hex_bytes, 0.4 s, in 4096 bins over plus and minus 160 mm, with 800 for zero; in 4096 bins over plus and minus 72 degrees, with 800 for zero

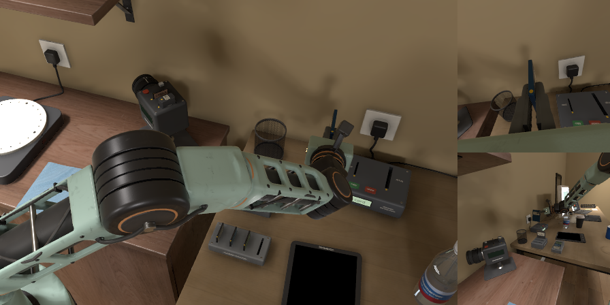R 220 697 702, 24 22 95, 96 5 -26, 6. Camera 912, -1 74 67, 100 1 0

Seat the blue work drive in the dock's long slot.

75ED0A9477777A77F4FFF
